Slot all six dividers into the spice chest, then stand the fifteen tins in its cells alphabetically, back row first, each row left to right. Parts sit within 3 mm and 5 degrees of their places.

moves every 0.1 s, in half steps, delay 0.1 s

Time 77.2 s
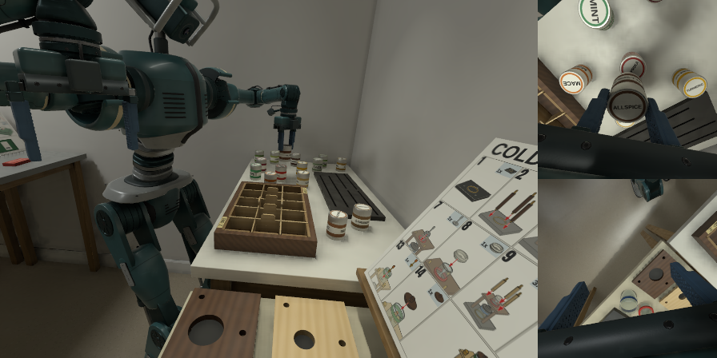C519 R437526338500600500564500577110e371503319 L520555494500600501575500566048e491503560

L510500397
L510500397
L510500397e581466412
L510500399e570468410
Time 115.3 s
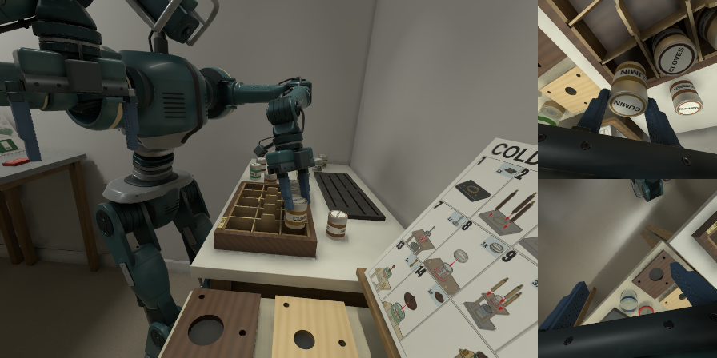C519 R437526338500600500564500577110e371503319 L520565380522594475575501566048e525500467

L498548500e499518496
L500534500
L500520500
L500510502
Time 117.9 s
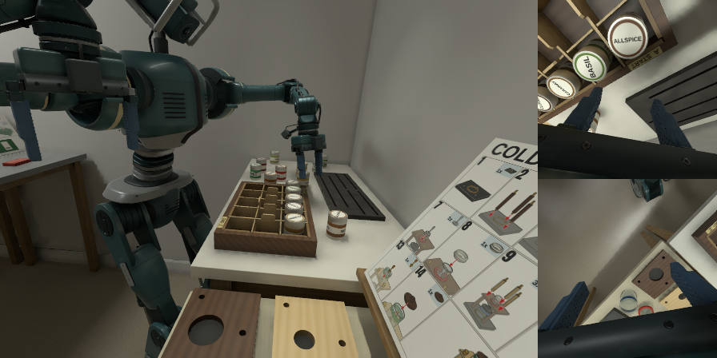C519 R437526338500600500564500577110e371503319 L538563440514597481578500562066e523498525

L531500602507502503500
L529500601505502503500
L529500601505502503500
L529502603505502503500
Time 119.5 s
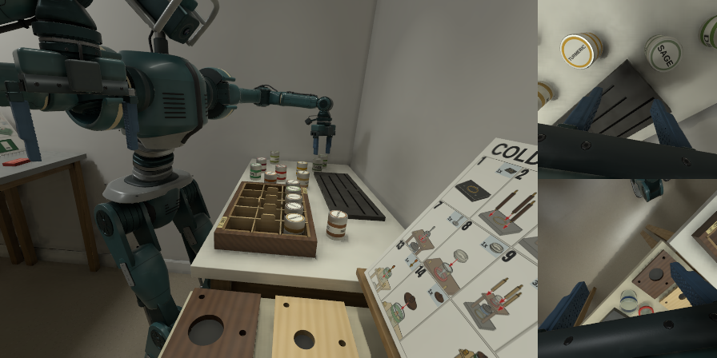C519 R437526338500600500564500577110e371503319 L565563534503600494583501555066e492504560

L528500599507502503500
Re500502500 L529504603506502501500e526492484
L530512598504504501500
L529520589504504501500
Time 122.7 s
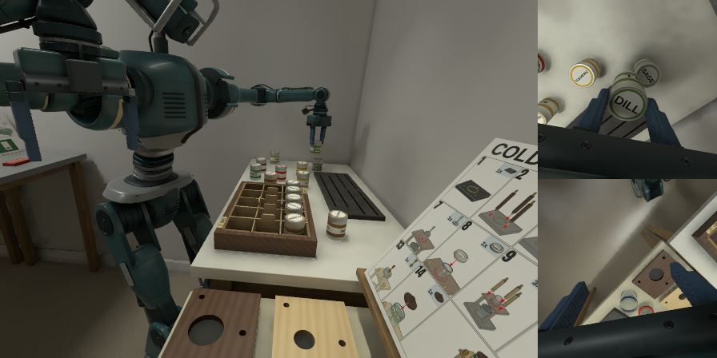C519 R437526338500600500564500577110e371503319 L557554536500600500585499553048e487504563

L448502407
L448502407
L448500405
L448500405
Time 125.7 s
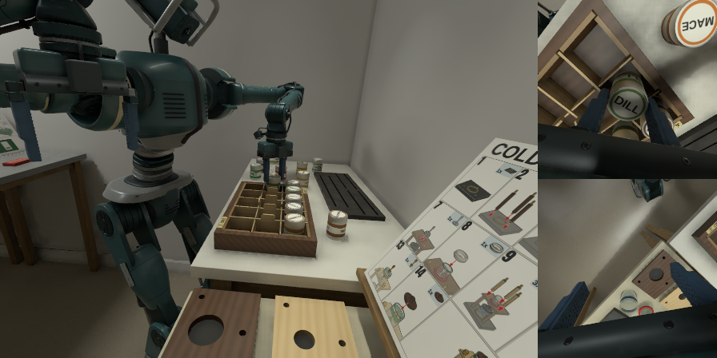C519 R437527338500600500564500577110e371504319 L508572448501600499585500553048e525501520

L500510500
L500504500500500500512
L500504500
hold
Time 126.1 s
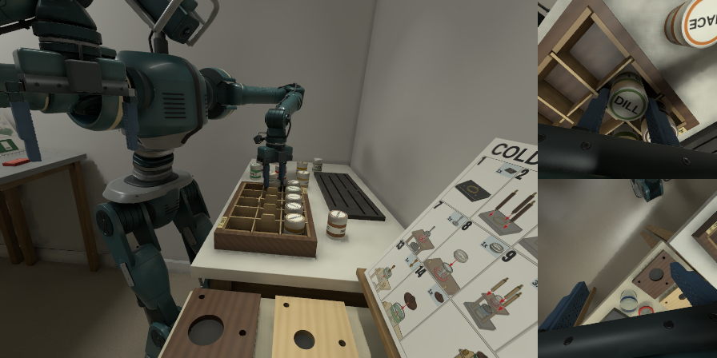C519 R437526338500600500564500577110e371504319 L508575448501600499585499553048e525502520

hold
hold
hold
hold
hold
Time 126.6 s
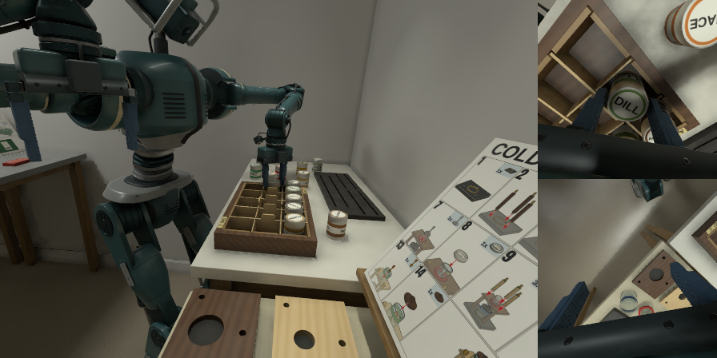C519 R437527338500600500564500577110e371504319 L508575448501600499585499553059e525502520

hold
hold
L500480500
L501460504500500500506
L506450521
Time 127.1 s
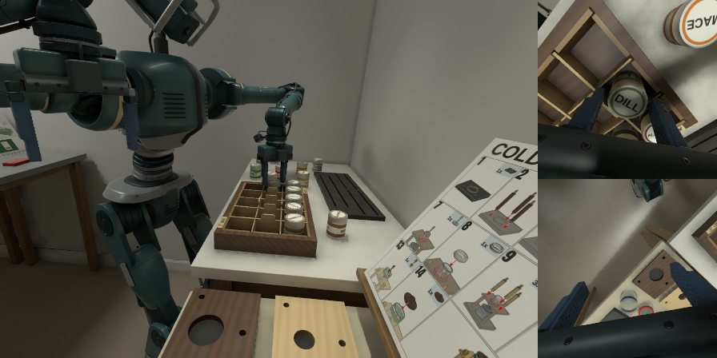C519 R437526338500600500564500577110e371504319 L508571448501600499585499553063e524501521

L511450545500498500500
L516464574500496502500
L522484596500496502500
L521496604500496500500
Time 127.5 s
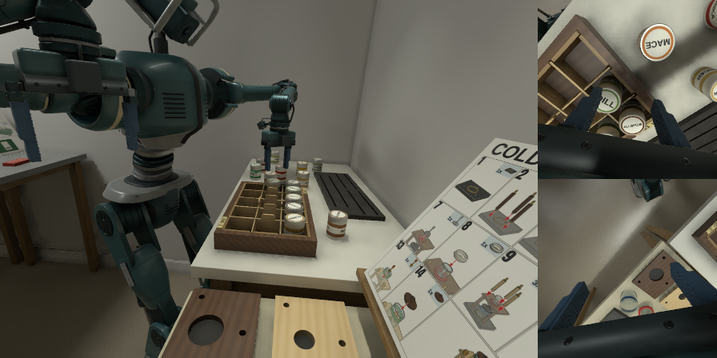C519 R437526338500600500564500577110e371504319 L511563461501600499584500554066e518498533

L520500608500496500500
L517500607502496500500
L515500607502496500500
L513500607502496500500
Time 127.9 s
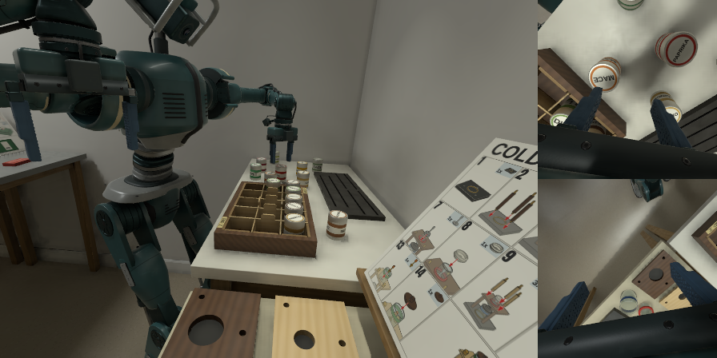C519 R437526338500600500564500577110e371504319 L515563487501600499582500557066e492504560

L509502608502496500500
L508502610500496500500e391524538
L505500609500496500500e393528530
L503500607502496500500e408522517
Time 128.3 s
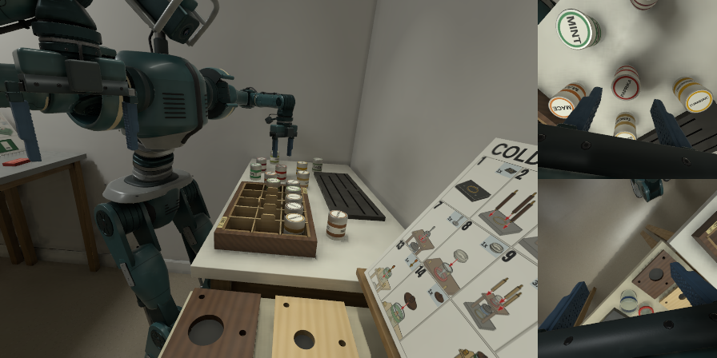C519 R437526338500600500564500577110e371504319 L517563512501600499580500559066e467510569

L501500607502496500500e414518510
L497500608502496502500e426516504
L495502608502494500500e435512498
L494502610e437506498
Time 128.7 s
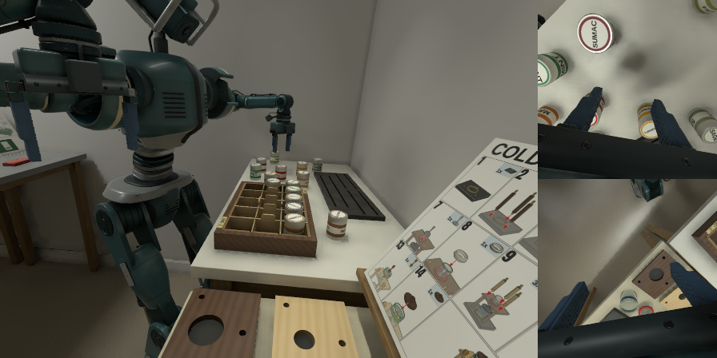C519 R437526338500600500564500577110e371503319 L517563536500600499578500562066e450513570

L491500607500496500500e451504496
L489500605500496500500e461506494
L489502605502496500500e469502495
L486512604502496500500e475498496
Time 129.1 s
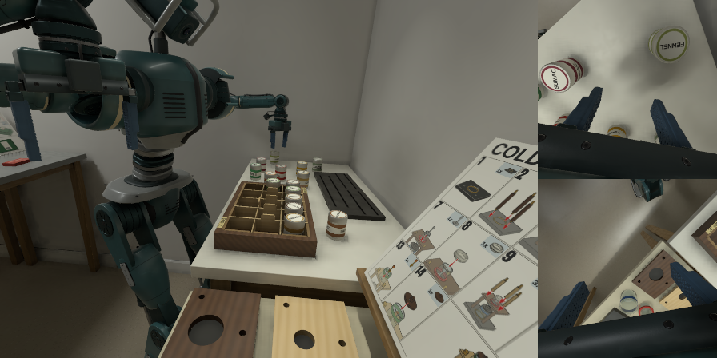C519 R437526338500600500564500577110e371504319 L515563557500600499577501564066e441514570

L485522596502496500500e477502496
L488530565
L495532531
L498522511
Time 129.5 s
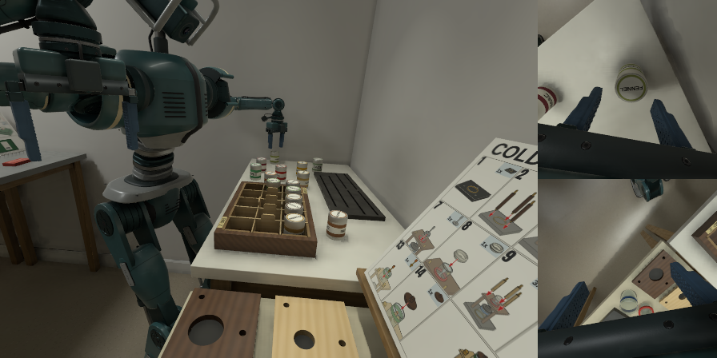C519 R437526338500600500564500577110e371503319 L512569574500600499575500566066e437515569

hold
hold
hold
L502510502500498500500
L502524502
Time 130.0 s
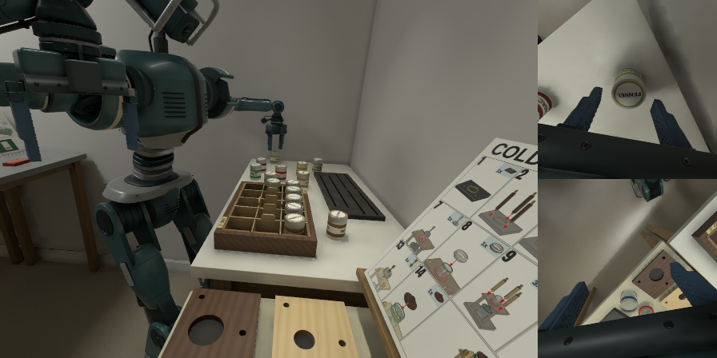C519 R437526338500600500564500577110e371503319 L512571575500600500575500566066e437515569

L502530502
L500528500500500500474
L500518500
L500510500
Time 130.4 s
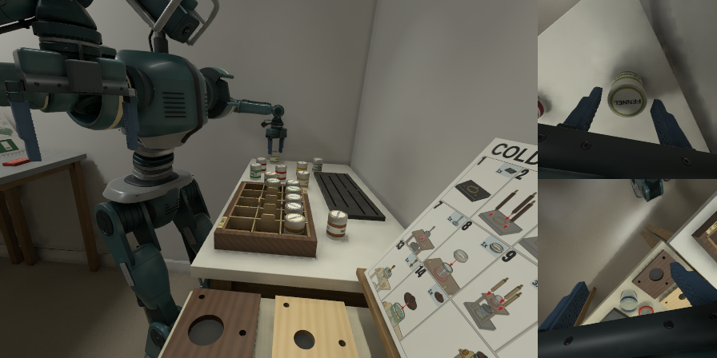C519 R437526338500600500564500577110e371503319 L512577575500600500575500567059e437515569

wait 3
L500502500500500500491
hold
hold
L500484500e500502500
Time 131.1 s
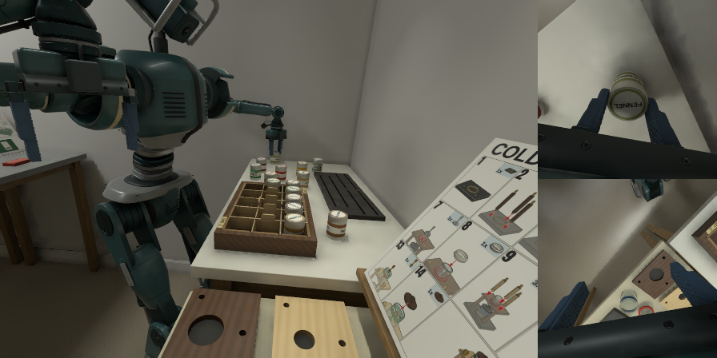C519 R437526338500600500564500577110e371503319 L512577575500600500575500567048e437515569

L500460500e500500500
L500428498e496492501
L501408492e500486502
L505416467500502500500
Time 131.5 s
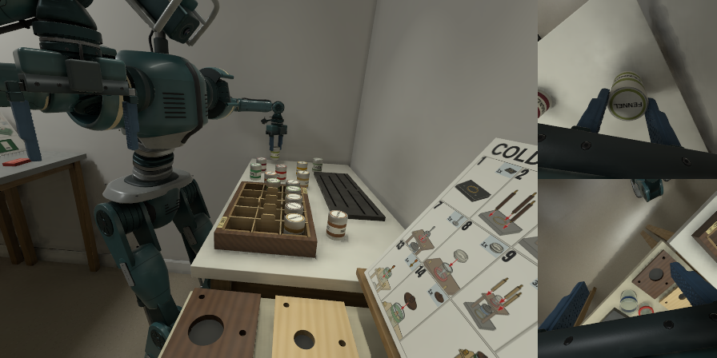C519 R437526338500600500564500577110e371504319 L512566575500600500575500567048e437514569

L508434438e515472506
Re500500500 L510462413500504502500e517470507
L512486399
L511498393498504500500
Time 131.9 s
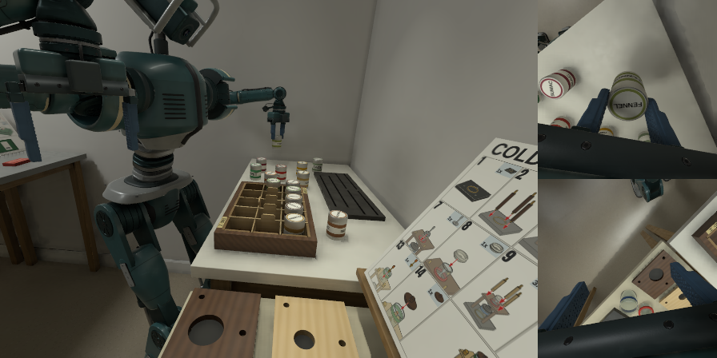C519 R437526338500600500564500577110e371503319 L514554560500600501576499565048e441509570

L509500391498504500500
L507500392498504500500e547500504
L507500392498504500500e559500503
L505500392498504500500e569496499
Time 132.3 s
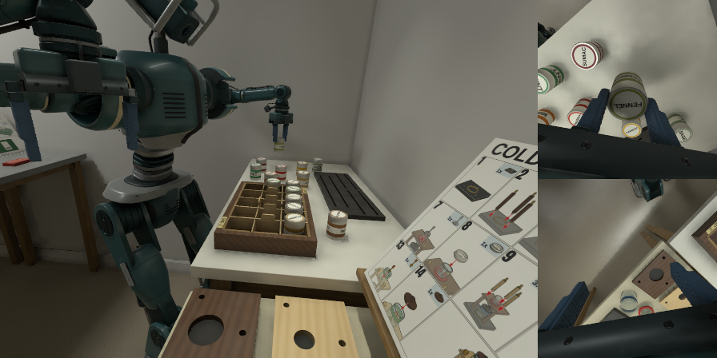C519 R437527338500600500564500577110e371504319 L516554536500600500578500563048e451508571

L503500392498504500500e576494496
L502500390500504500500
L501500392500504500500
L499498393
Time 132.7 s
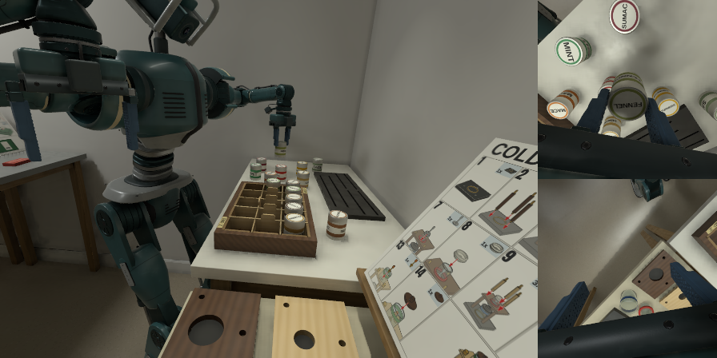C519 R437526338500600500564500577110e371503319 L516554514500600500579500561048e465507570

L496498391498504500500
L495500393
L493500392500504500500
L493498392500504500500
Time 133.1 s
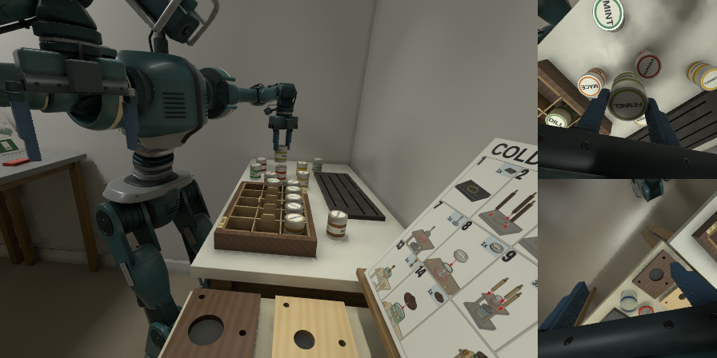C519 R437526338500600500564500577110e371503319 L515554490500600500581500559048e490504561

L491498392498504500500e599484411
L489500392498504500500e590482404
L489500392498504498500e580488394
L487500393e569492387
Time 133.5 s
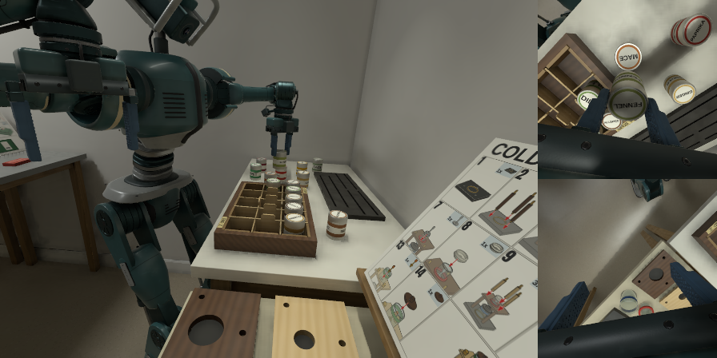C519 R437526338500600500564500577110e371503319 L512554463500600500583500556048e517500536

L485500393500504500500e559492387
L483504395e546494385
L482510402498504500500e531496394
Re500500500 L487516431e516504426
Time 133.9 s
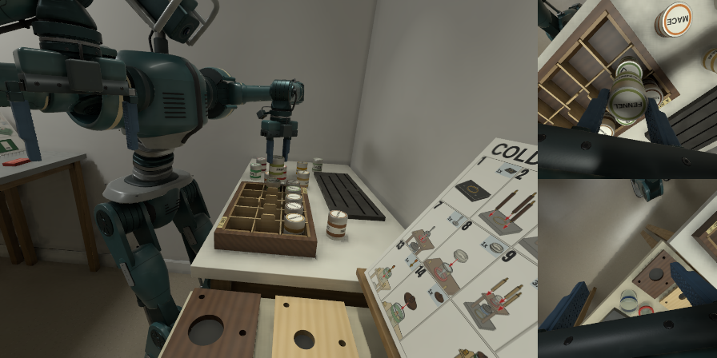C519 R437526338500600500564500577110e371503319 L509554442500600501584500554048e526499516

L494520461
L497514484
L499506496
hold
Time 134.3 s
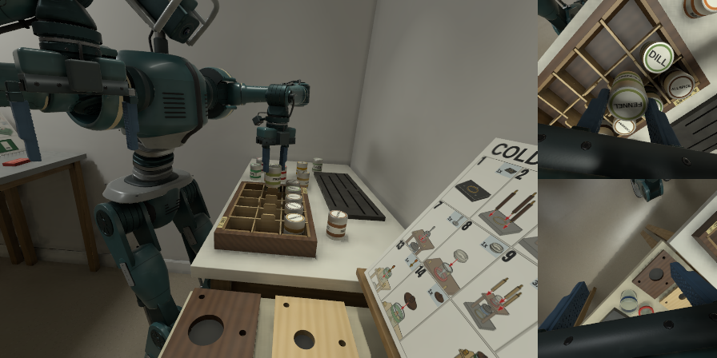C519 R437526338500600500564500577110e371503319 L507558432500600500585500553048e529500504

hold
L500510500
L500526500
L500542500
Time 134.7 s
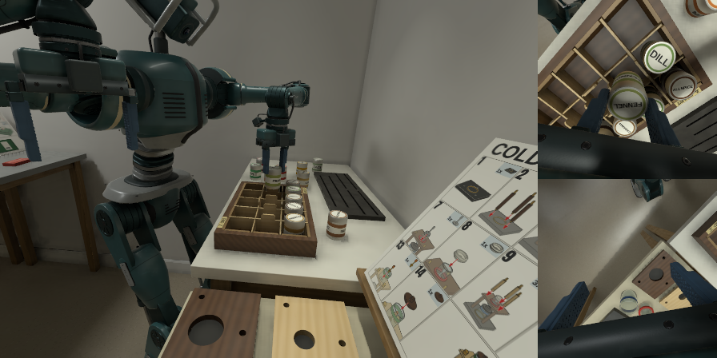C519 R437526338500600500564500577110e371503319 L507560432500600499585501553048e529501504

L500554500
L500554500
L500548500
L500532500
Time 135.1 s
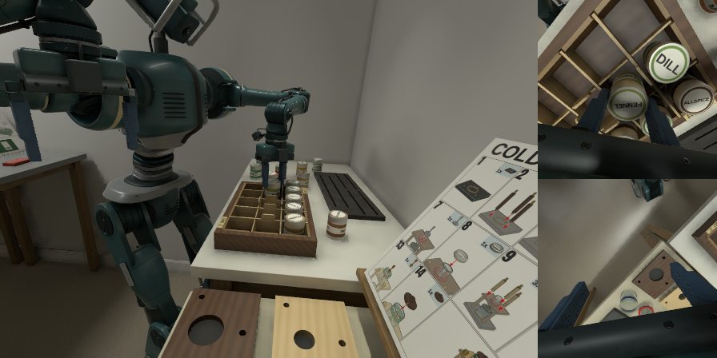C519 R437526338500600500564500577110e371503319 L507572432500600499585501553048e529508504

L500520500
L500510500
L500504500500500498512
hold
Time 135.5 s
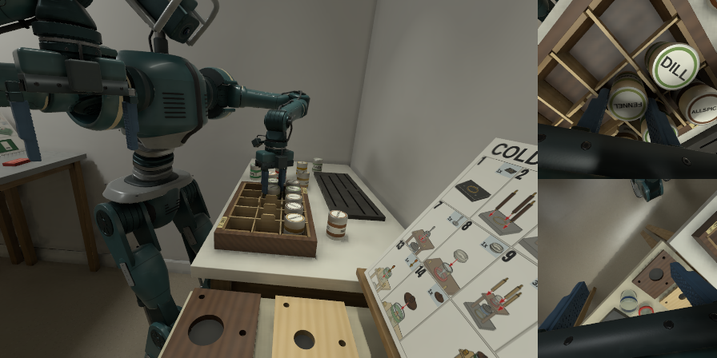C519 R437526338500600500564500577110e371503319 L507575432500600499585500553048e529510504

L500502500
hold
hold
hold
L500484500
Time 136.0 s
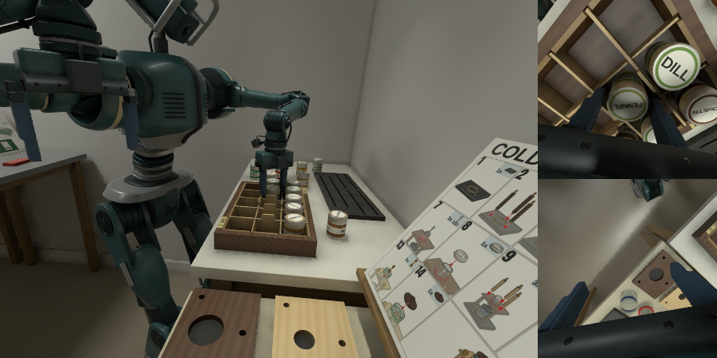C519 R437526338500600500564500577110e371503319 L507575432501600499585500553060e529510504

L500466502500500500506
L508452515500498500500
L519448531
L534462557500496502500e487476569
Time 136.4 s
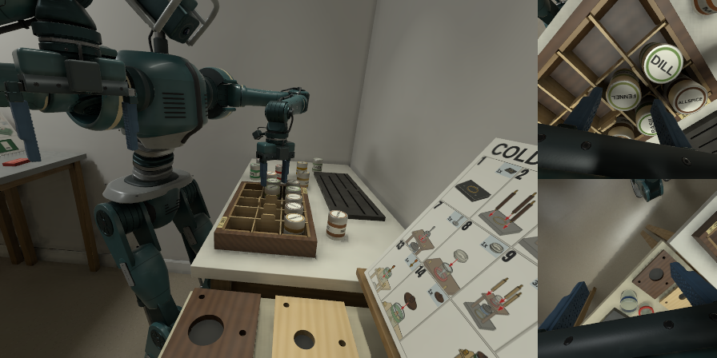C519 R437526338500600500564500577110e371503319 L509566435501600499584500554066e528505508

L545480578500492502500e474482591
L551494587500492500500
L551500589500492500500
L553500589500492500500
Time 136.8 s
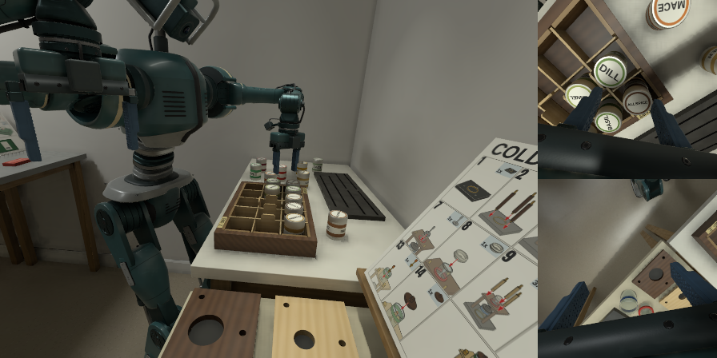C519 R437526338500600500564500577110e371503319 L518563451500600499582501558066e523503524

L553500587502492500500
L551500587502492500500
L551502587502492500500
L550512585502492500500
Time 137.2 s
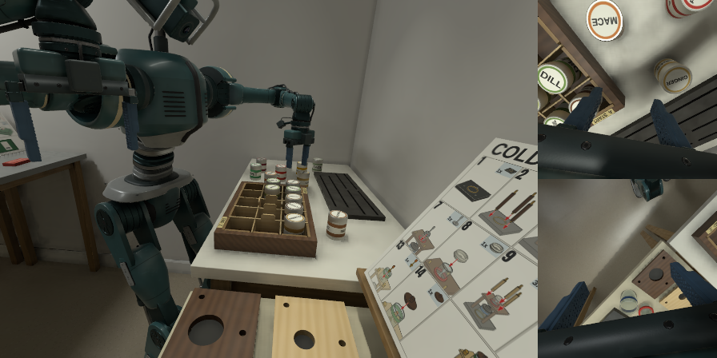C519 R437526338500600500564500577110e371503319 L530563471500600499578501563066e512504542

L547520577500492500500
L533528553
L514528526502498498500
L506518509
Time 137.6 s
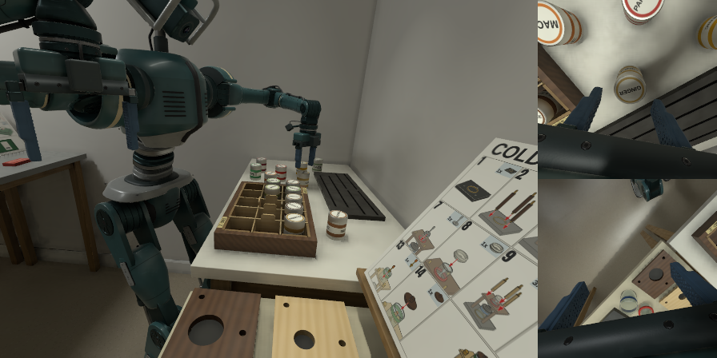C519 R437526338500600500564500577110e371503319 L539569485500600499575500566066e503505552

hold
L500500500500500500500
hold
L500502498
L500512498
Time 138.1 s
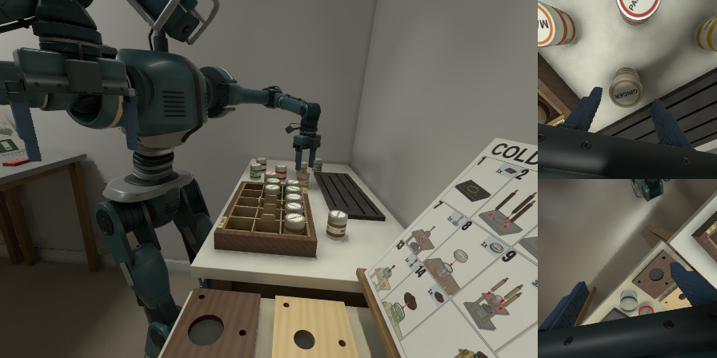C519 R437526338500600500564500577110e371503319 L539570485500600500575500566066e503505552

L500524498
L500530498
L500530500500500500474
L500520500
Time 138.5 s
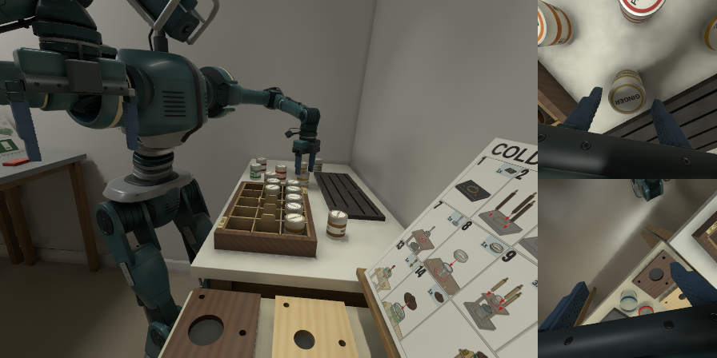C519 R437526338500600500564500577110e371503319 L539575485500600500575500566066e504506551

L500510500
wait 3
L500502500500500500492
hold
hold
L500486500
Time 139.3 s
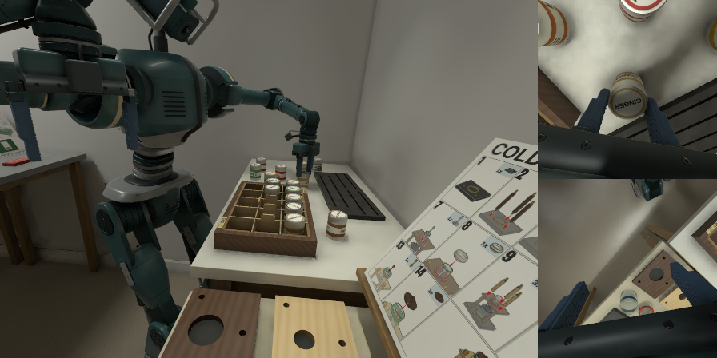C519 R437526338500600500564500577110e371503319 L539577485500600500575500566048e504507551

L500464500
L500434500
L497414496
L488418476
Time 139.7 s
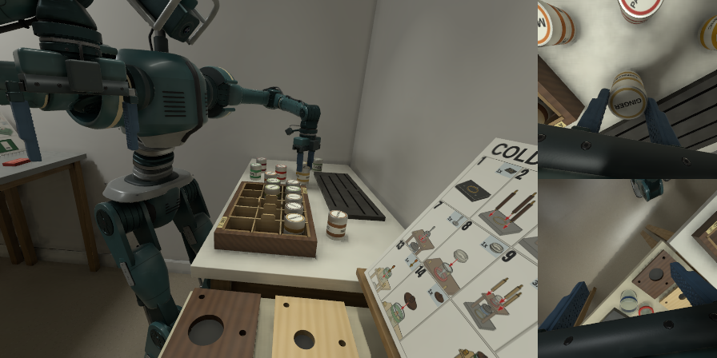C519 R437526338500600500564500577110e371503319 L539569485500600500575500566048e503505552

Re500502500 L478432453e526478475
L469458432e538478461
L462478415
L459494407
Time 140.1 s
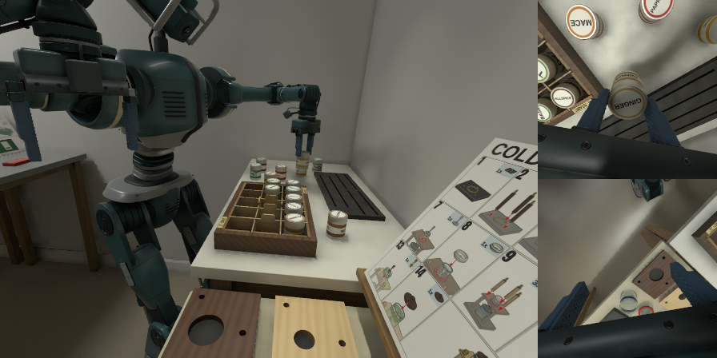C519 R437527338500600500564500577110e371503319 L534554476501600500575500566048e508501547

L456500406
L456500406
L457500410e543486416
L457500408
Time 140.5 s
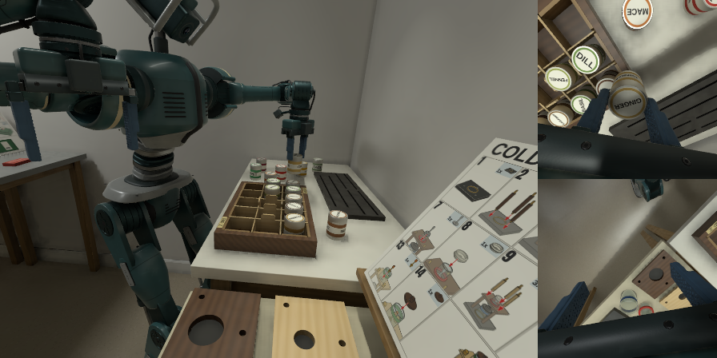C519 R437526338500600500564500577110e371503319 L525553455501600500575499566048e520500530

L457498408
L457498408
L459500407
L459506409
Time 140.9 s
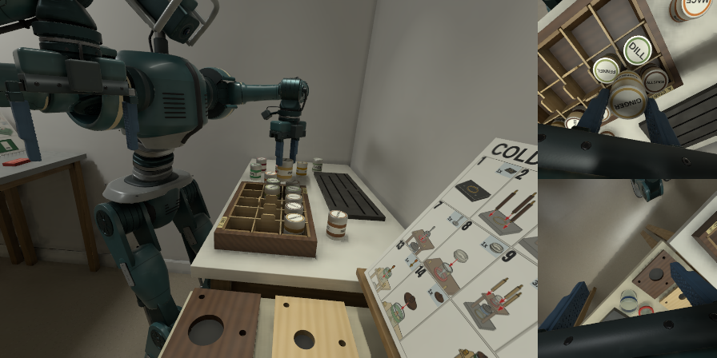C519 R437526338500600500564500577110e371504319 L515553435500600500575500566048e528498509

L460510417e506500412
L472516440e499500433
Re500502500 L484520466
L494514487
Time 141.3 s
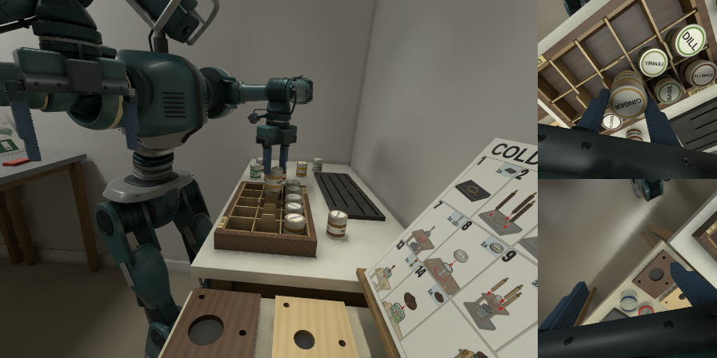C519 R437527338500600500564500577110e371504319 L506556416500600500575500566048e529498488

hold
hold
hold
L500510500
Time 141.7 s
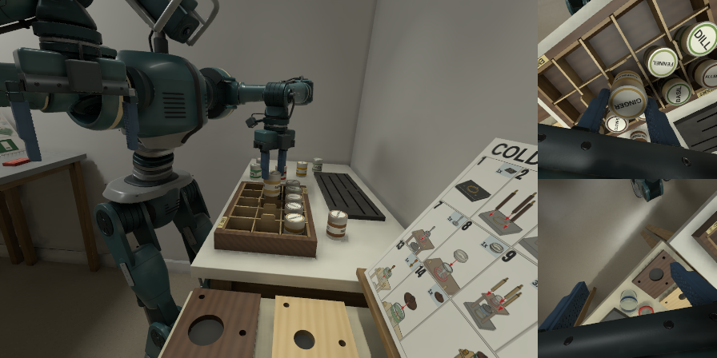C519 R437526338500600500564500577110e371503319 L506557415500600500575500566048e529498487

L498524500
L498542500
L500554500
L500554500
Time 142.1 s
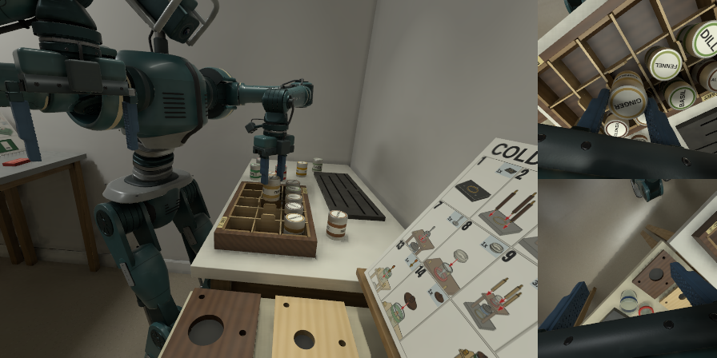C519 R437526338500600500564500577110e371503319 L505564415500600500575500566048e529503487

L500546500
L500534500
L500520500
L500510500
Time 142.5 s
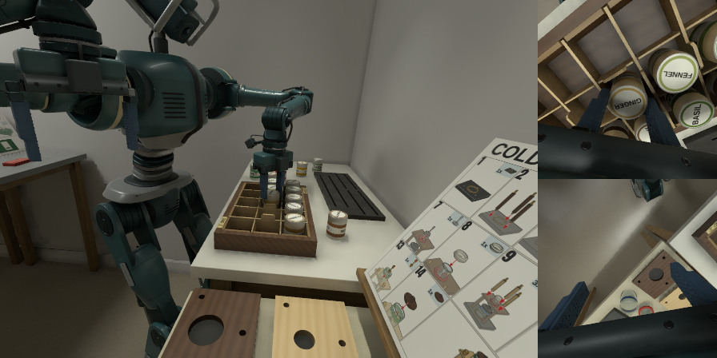C519 R437526338500600500564500577110e371503319 L505573415500600500575500566048e529507486

L500506500500500500512
hold
hold
hold
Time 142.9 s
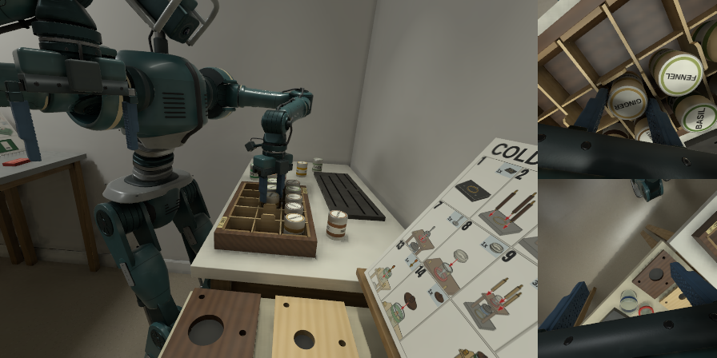C519 R437526338500600500564500577110e371503319 L505574415500600499575500566056e529508486

hold
hold
L500484500
L498466502500500500506
L499454516502500502500
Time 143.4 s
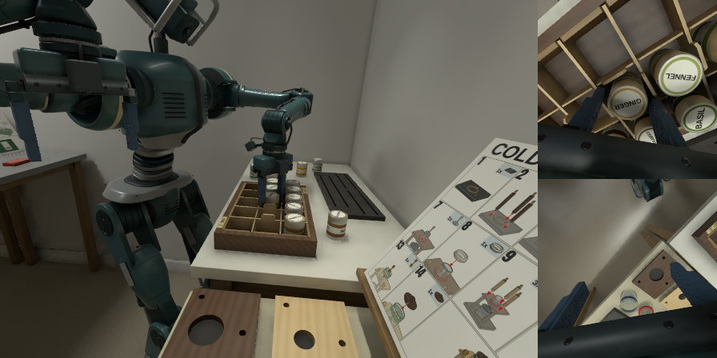C519 R437526338500600500564500577110e371503319 L505572415500600499575500566060e529506487

L500452535
L500464565505500505500
L500482589507500507500
L500494601509500507500e492490590
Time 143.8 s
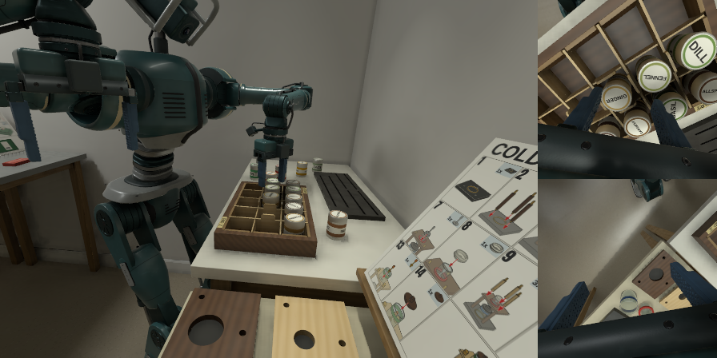C519 R437527338500600500564500577110e371504319 L505563426498600502575500566066e529502499

L499498604510500509500
L499500604510500509500
L499502604510500509500
L498502602510500509500
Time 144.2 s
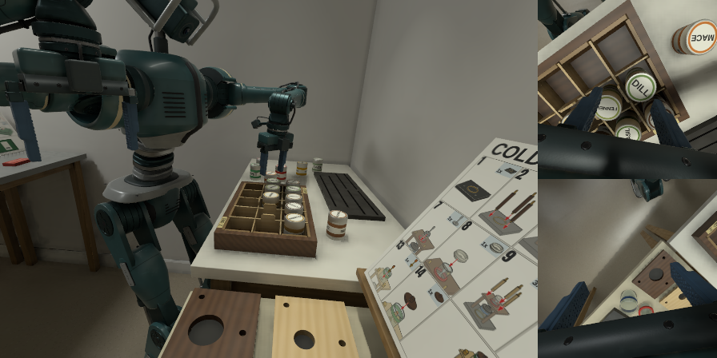C519 R437526338500600500564500577110e371503319 L505563449492599508575500566066e524502521

L499504604509500507500
L500512599509500507500
L500522589509500507500
L499528559
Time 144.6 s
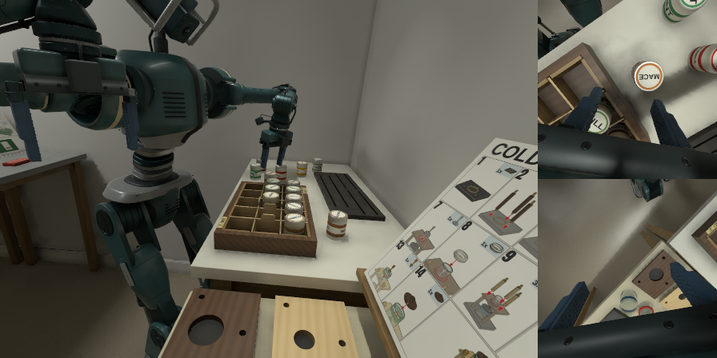C519 R437526338500600500564500577110e371503319 L505564469487598514575500566066e517503536

L499528529502500502500
L500518510502500502500
hold
hold
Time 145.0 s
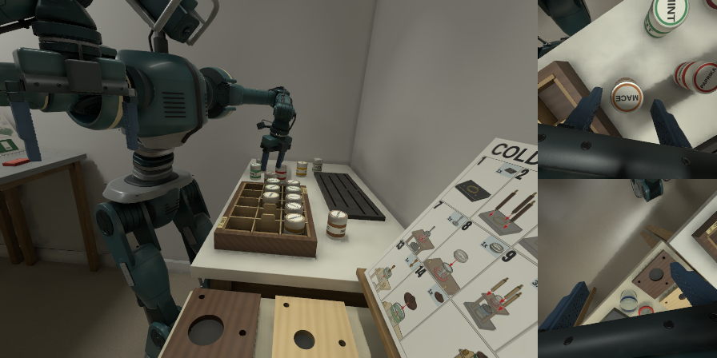C519 R437526338500600500564500577110e371503319 L505569477485597516575500566066e511505543

hold
L502514500
L502526500
L500530500
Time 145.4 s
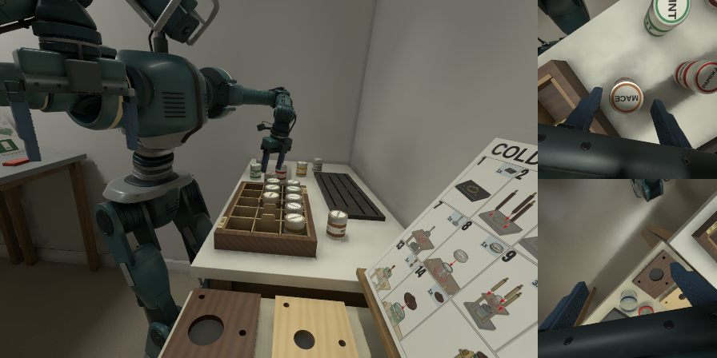C519 R437526338500600500564500577110e371503319 L505572477485597517575500566066e512506543

L500530500500500500474e505502493
L500522500
L502510500
hold
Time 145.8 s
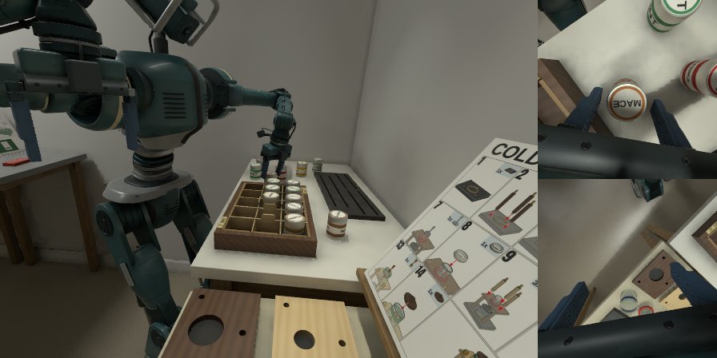C519 R437526338500600500564500577110e371504319 L506577477485597517575500566066e512507542

hold
L500500500
hold
hold
